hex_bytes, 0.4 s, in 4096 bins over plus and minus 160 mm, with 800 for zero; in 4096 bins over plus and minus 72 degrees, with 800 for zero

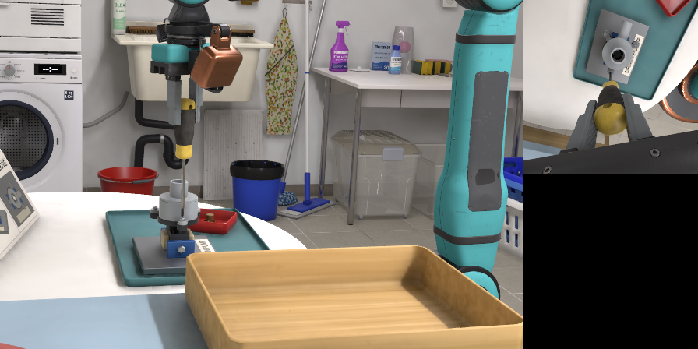R -119 235 1445, 0 100 0, 70 -1 71, 31. Camera 1217, 1 22 98, 100 -5 0

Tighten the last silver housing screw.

7FA81985F80D7FF828CA9
